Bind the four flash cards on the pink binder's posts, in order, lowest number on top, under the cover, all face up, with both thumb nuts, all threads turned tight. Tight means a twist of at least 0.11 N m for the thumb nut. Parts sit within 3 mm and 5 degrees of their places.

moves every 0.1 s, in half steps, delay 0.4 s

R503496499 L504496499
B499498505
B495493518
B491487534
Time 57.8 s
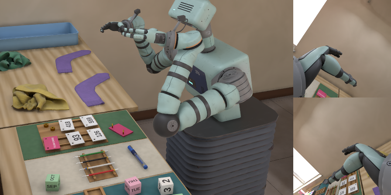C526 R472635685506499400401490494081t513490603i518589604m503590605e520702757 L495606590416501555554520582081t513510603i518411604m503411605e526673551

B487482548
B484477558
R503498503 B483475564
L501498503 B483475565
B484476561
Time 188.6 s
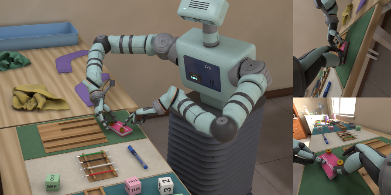C526 R474711616566571475465501406025t515518604i510575605m505537563e455663719 L500715611472593476596527493000t528435579i525408602m505466553e575681557

R501500498500496500500t496502500i500499500
R499502497500490500500
R499502497500482500500
R499502496500474500500t496501500
R499500496500466500500 Li500528503
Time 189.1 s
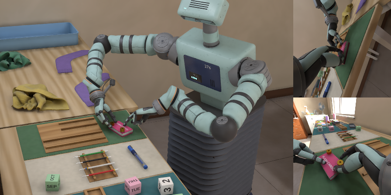C526 R474711616566571476465501406016t513520605i512560606m505537563e455663719 L500715611472593476596527494000t528435579i525409602m505466553e575681557

R497500495500458500500t495500499
R498500493500456500500t495499499
R500500494498460499500
R501500496498470499500t495498500 Li499527504
R501500498499482502500t498498500
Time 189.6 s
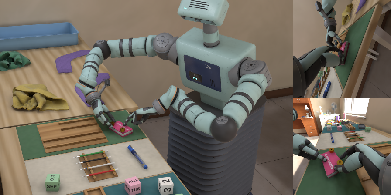C526 R474711616570571492488501401014t514522605i512560606m505537563e455668715 L500715611472593476596527493000t528435579i524409602m505466553e575681558

hold
R500500500500498500500t502499500
Ri500499500 Li500526504
Rt503500500i500498500
hold
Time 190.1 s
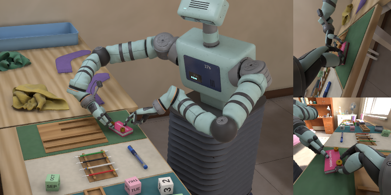C526 R474711615570571511515500401016t510520604i512560606m505537563e455673704 L500715611472593476596527493000t528435579i524409602m505466553e575681557

Rt501500500
Ri500497499
hold
Rt500503500i500494500 Li500526504
R501500503500504500500t500504500i500495500
R501500503500506500500t500504500i500495500 Li500525505
Rt500504500i501492500
R499500502t500499500
Ri501490499 Li500525504
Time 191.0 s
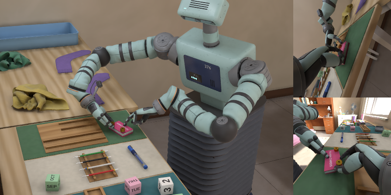C526 R474711615570571511515500401014t513521604i512559606m505537563e455673703 L500715611472593476596527493000t528435579i524409602m505466553e575680557

Ri501488499 Li500524504
Ri501488499
Ri501487498
Rt500507499i502485496m500500499
Rt502520495i505474490m500500498 Li500523504
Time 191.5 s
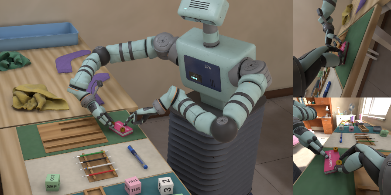C526 R474711615570571509513500401012t513522604i512557607m505537563e455672705 L500715611472593476596527493000t528435579i524408603m505466553e575681557

Rt503531487i507466481m500500497
R501502503502506501500t505536481i509461474m500500497 Li500523504
R501502504502528501500i509461474m500500497
R500502506500546500500t505535482m500500497e502478558
R500504506500554500500
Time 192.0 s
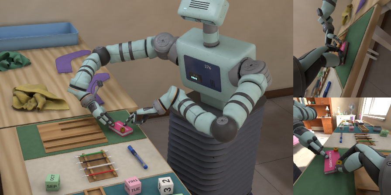C526 R474711615570571509513500401006t513524604i513549607m505537561e455672705 L500715611472593476596527493000t528435579i524408602m505466553e575681557

R500504506500550500500m500500497 Li500523503
R501504504498528499500
hold
Rt508533483m500500498 Li501523504
Li501524504
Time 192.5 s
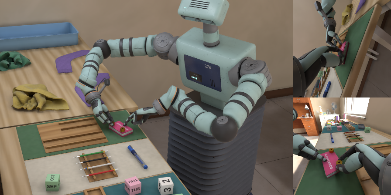C526 R474711616569571486480501402004t510526603i514549607m505537557e455668715 L500715611472593476596527493000t528435579i524408602m505466553e576680557

R500498500500500500500
Rt509533483m500501499
R498500499
hold
Rt507526489i506468483 Li501524504
R500502500t502510497i501488496
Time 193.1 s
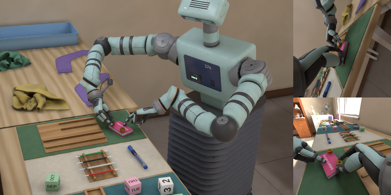C526 R474711616568571482473500404004t510526603i514550607m505537554e455665718 L500715611472593476596527493000t528435579i524408602m505466553e576680557

R500502500500504500500t499500500i500501500 Li501525504
Rt498499500i500502500
Rt498499500i500502500 Li500525505
Rt498498499i500502499
R500502500t498495500i499506499m500500501
Rt499490500i499510498m500499504
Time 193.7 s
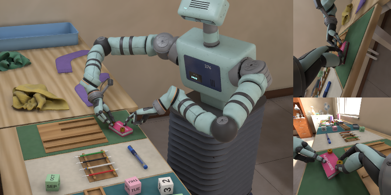C526 R474711616568571481473500404006t512525604i513550607m505538553e455665718 L500715611472593476596527493000t528435579i524408602m505466553e575680557

Rt500490501i500507499m500499506
Rt500490501i500502500m500500505
Rm500500505
Rt499495501
Li500524504
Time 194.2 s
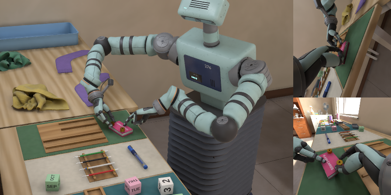C526 R474711616567571480472500404013t512522603i513557606m505538554e455665718 L500715611472593476596527493000t528435579i524408602m505466553e576680557

Rt499500500m500500501
Rt500506500
Li501524504
Rt500506500
Rt500506500
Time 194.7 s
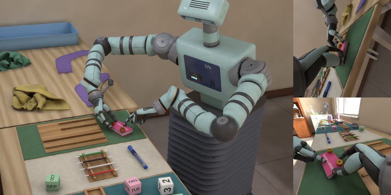C526 R474711616567571480472500404023t512513605i513559606m506537562e456665718 L500715611472593476596527493000t528435579i524408602m505466553e576680557

Rt501506499
Rt501507499
hold
Rt501507499
hold
Rt501507499 Li501523504
R501500496498496499500t501508499
R499500496498490499500t500508499
R499500496500480500500
R500500494500468500500
R501500492498456499500
R501500492498452499500
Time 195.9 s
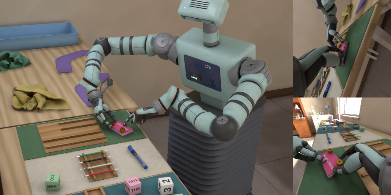C526 R474711616568571482474500403018t513517605i513559606m506537562e456666718 L500715611472593476596527493000t528435579i524408602m505466553e576680557

R500500494500462500500t500501500
R499498496500476500500
R501498498500488500500t500499500
R500500500500496500500t500498500
Rt500497500
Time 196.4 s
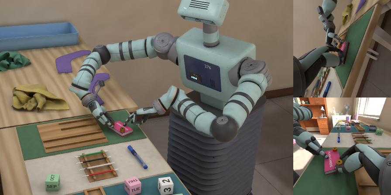C526 R474711616570571506509499400013t513523604i513559606m506537562e455672708 L500715611472593476596527493000t528435579i524408602m505466553e576680557

Ri500499499
Li501523504
Ri500498499
Ri500498500
hold
hold
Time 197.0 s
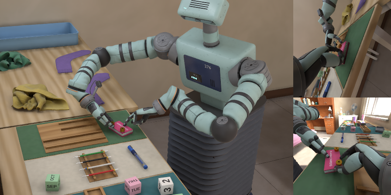C526 R474711615570571512517499401016t513520604i513560605m506537562e455673703 L500715611472593476596527493000t528435579i524408602m505466553e576680557

hold
R500500500502498501500t500504500i500495500
R499500502502494501500
hold
Rt500503500i500493499
Rt500503500i501492499
Rt500498500
hold
Rt500498500i501492499
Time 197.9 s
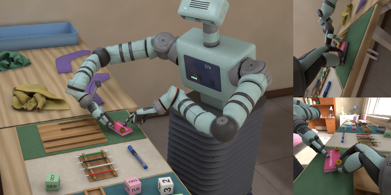C526 R474711615569571513519500402012t513523604i512558606m506537562e455673702 L500715611472593476596527493000t528435579i524408602m505466553e576680558

Li501523504
Ri501492499
R503502503i501491499
R503502503502504501500i501491499
R503502505503524499500i501490499
R501502509501546498500i501489499
R501502511500556500500i501490499
R501502509500556500500t500505499i501492497
R500502506500536500500t501517495i503480491m500500498
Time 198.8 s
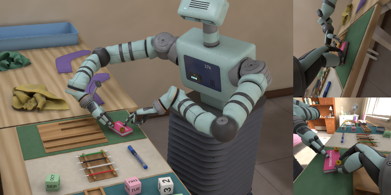C526 R473711615569571512518500402012t513521604i513556607m506537562e455673703 L500715611472593476596527493000t528435579i524408602m505466553e576680557

Rt503528489i506469482m500500497
Rt504534483i505463474 Li501524505
Rt503532484i502464475m500500497
R497500501t504532484i506464475
Ri506465476m500500497 Li500525505
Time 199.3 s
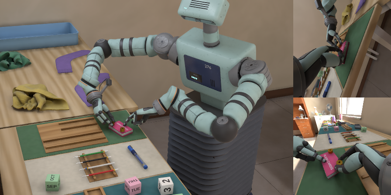C526 R474711616569571482475500403006t513524604i516549607m506537561e456668718 L500715611472593476596527493000t528435579i524407602m505466553e576680557

Ri506469478
Rt502529484i505478484m500500498 Li499527505
Rm500500498 Li499528505
Rt502529485i505479485 Li499527505
R489500503t500519492i502492494m500500501 Li499528505
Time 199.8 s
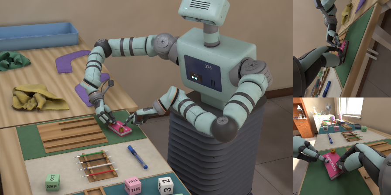C526 R476711616569571482475500403000t516531602i516534600m506537557e456668718 L500716611473593476596527493000t528435579i525405601m505466553e575680558

R487500502t498500499i498514503m500500505 Li499529505
Rt497489501i497526504m500499507
Rt498489501i497528505m500500506 Li499530505
Ri497530506
Ri496532505 Li500531505
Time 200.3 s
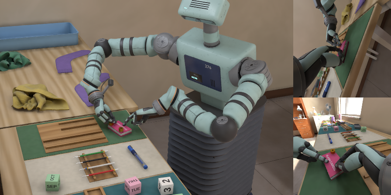C526 R475711616569570482475500403000t515529603i516534601m506537555e456668718 L500716611473593476596527493000t528435579i525405601m505466553e575680558

Ri496534505 Li500532505
Rt499500500i495537504
R493508496t500501500i495534502 Li500532505
Ri499502500 Li500533504
Rt498503500i501486501
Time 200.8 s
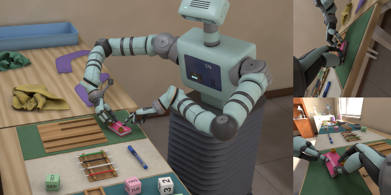C526 R475710617569570482475500403010t513518604i516543601m506537562e456668718 L500716612473593476596526494000t528435579i524405601m505466553e575680558

Rt498504500i502483501
Rt497504500i501489500
Li499532504
hold
R503498499500498500500t496503499
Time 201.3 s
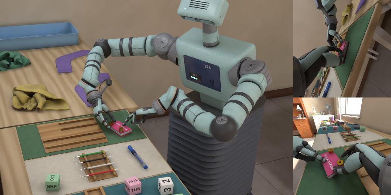C526 R474711616569571482475500403021t514518605i512567606m506537562e456668718 L499715611472593476596527493000t528435579i525407602m505466553e575680558

R501500498500494500500 Li498533504
R501500496500488500500
R499500496500478500500
R499500496499468502500t496500500
R500500494500456500500
R501500492500452500500t496498500
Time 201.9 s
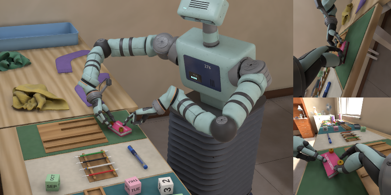C526 R474711616569570484477500403014t513521604i513559606m506537562e456668718 L499715611472593476596527494000t528435579i524407602m505466553e575680558

R502500494500464500500 Li499534504
R501500498500478500500t497498500
R503500499t501499500
R504500499500496500500t503499500
Ri500498499
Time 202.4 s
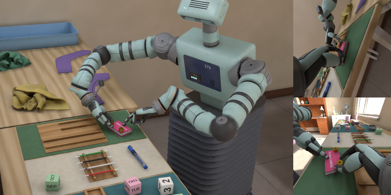C526 R473711616571570507509500400014t513522604i513560606m506537562e455673706 L499715611472593476596527493000t528435579i524407602m505466553e575680558

Ri501498499
hold
hold
Ri500497500
Ri500498500
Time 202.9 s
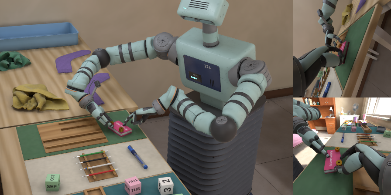C526 R473711616570570513519499402016t512520604i512560605m506537562e455674702 L499715611472593476596527493000t528435579i524408602m505466553e575680558

hold
hold
R501500498 Li499533504
R503502499
hold
Ri499501501
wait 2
R497502501501502503500i499499500
R495502503t500504500i500495500
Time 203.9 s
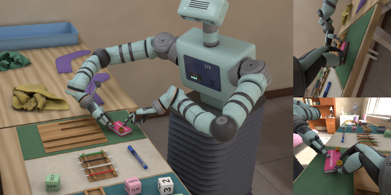C526 R474711616570570513519499402014t513520604i513557605m506537562e455674702 L500715611472593476596527493000t528435579i524408602m505466553e575680558

hold
Rt500504500i500494500
R500502500502500501500t500504500i500493499
Rt500499500i500493499
Rt500501500i500497499
Rt501515495i502485494m500500499
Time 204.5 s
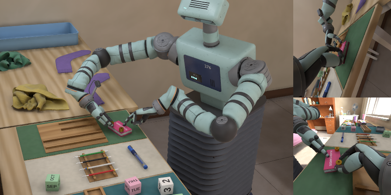C526 R473711616569571513519500402010t513523604i513554606m506537562e455674703 L500715611472593476596527493000t528435579i524408602m505466553e575680558

Rt503529488i505473486m500500497
Rt504536482i507466479
Rm500500497
R502502501502504501500m500500497 Li498533503
R503502505500526500500
R502502507500548500500t506534482m500500497
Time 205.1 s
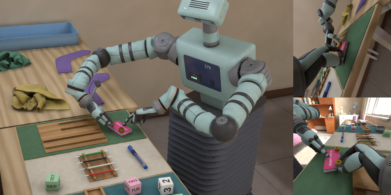C526 R473711616569571513518500402006t512525604i513550605m506537560e455674703 L500715611472593476596527493000t528435579i524408602m505466553e575680558

R504502508500556500500e502472570
R504502508500556500500 Li499532503
R503502503500536500500t509532484m500500498
Rt510531484i507465478m500500498
hold
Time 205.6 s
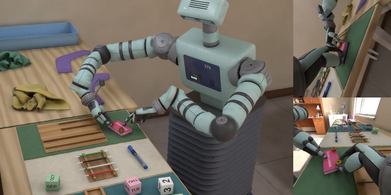C526 R473711616570571496494500400004t510527603i514550605m506537556e455672710 L499715612472593476596527493000t528435579i524408602m505466553e575680558

hold
R503498499500500500500 Li500531503
Ri507469480m500501499 Li500530503
Rt507527485i507470481
Rt507521489i506474483
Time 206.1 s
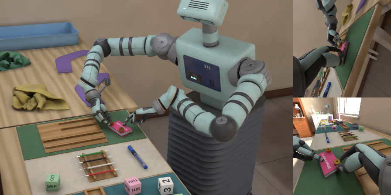C526 R472711617568571482473501404001t511529603i513548605m506537554e456667718 L499715612472593476596527493000t528435579i524409602m505466553e575681557

Rt506513494i505477487 Li499529503
Rt506508497i504482491m500500501
Rt506504499i503487494m500499502 Li499528504
R512500502t505502499i503490495m500500502
R516502501t504494501i501499499m500498503
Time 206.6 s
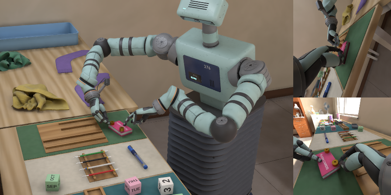C526 R471711616567572482473500404000t509541599i515541603m506538553e456667718 L500715611471593476596528493000t528435579i525410602m505466553e576681557

R519502500t502484503i499511501m499499506 Li499527504
R517504499t501480504i495516502m499499507
Rt504476506i497516501
Rt505473507i497508500 Li499526504
Rt508472507i498502500
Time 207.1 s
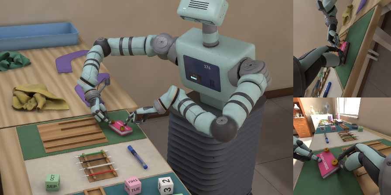C526 R471711616567572481473500404000t510539599i518545604m506537556e456666719 L500715612471593477596528493000t528435579i525410603m505466553e576680557

Rt511471507i499499500
Rt513470506 Li498525503
R512502502501500498500t516470504
Rt517472502 Li499524503
Rt518473501 Li499523503
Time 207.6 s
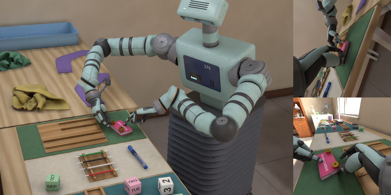C526 R472711616567572481473500404003t506532600i513560606m505536562e456667718 L500715612471593477596528493000t528435579i525409603m505466553e576681557

Rt518476500
Rt518480500
R510496501t517485499
R508486501500500500500t517489499 Li499522503
R509480499499496504500t515495499
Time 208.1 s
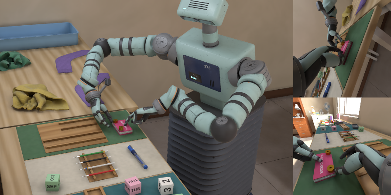C526 R472711616567572482474500404019t510516605i513560606m505536562e456667718 L500715612471593477596528493000t528435579i524411603m505466553e576681557

R508480494497490509500t511503499 Li500521504
R505482491497482516500t491514501
R508484488497474522500t486516501
R511486485496470526500t487513500 Li500521504
R515492482495468528500
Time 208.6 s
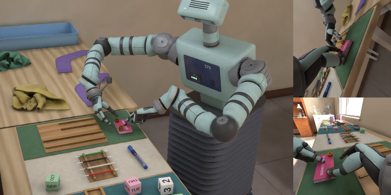C526 R473708617566573483477498403033t527502604i513560606m505536562e456666719 L500715612472593476596527493000t528435579i524409602m505466553e576681557

R517496480494466530500
R516498482492466529500t499502500
R515498482492466529500 Li500520504
R516498482494466530500
R516500482494466530500
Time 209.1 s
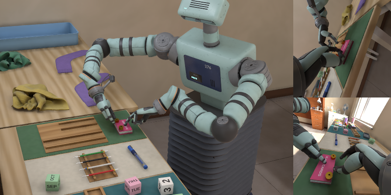C526 R476706613550587495504492400017t514519605i513560606m505536562e454665712 L500715612472593476596527493000t528435579i524409602m505466553e576680557

R516500482494466530500
R518500485495468528500
R518500485494472525500 Li500519504
R513500485495476522500
R510500489497482516500
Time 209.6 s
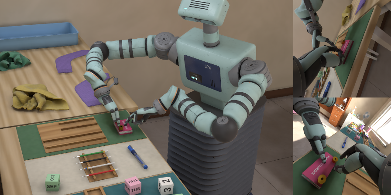C526 R480706609523597502539493408015t513520605i513560606m505536562e453666702 L500715612472593476596527493000t528435579i524409602m505466553e576680557

R509500491498486512500
R507500492497492508500
R504500493499496504500
R504500495 Li500518504
R501500496
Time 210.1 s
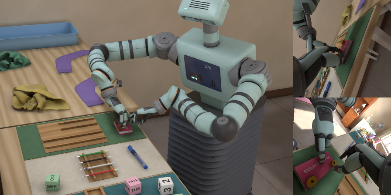C526 R483706605502600501560500420015t513520605i513560606m505536562e453666693 L500715612472593476596527493000t528435579i524409602m505466553e576681557

hold
R501498498
hold
R498500499
hold
